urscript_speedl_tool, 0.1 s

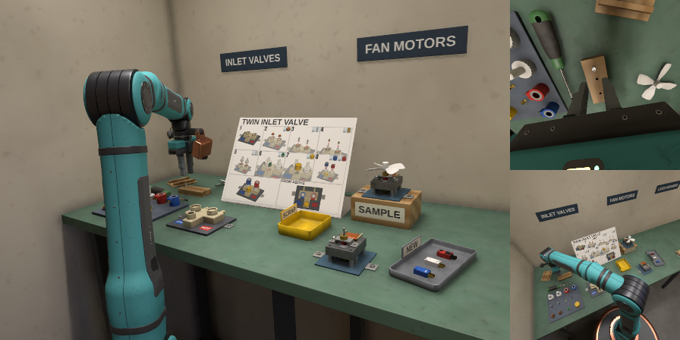R -272 329 1367, 0 100 0, 58 0 82, 26. Camera 411, -2 24 97, 100 7 0

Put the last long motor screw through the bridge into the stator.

speedl(in_tool([-0.003, 0.006, 0.009, 0.00, 0.00, 0.00]), a=5)
rq_move(195)
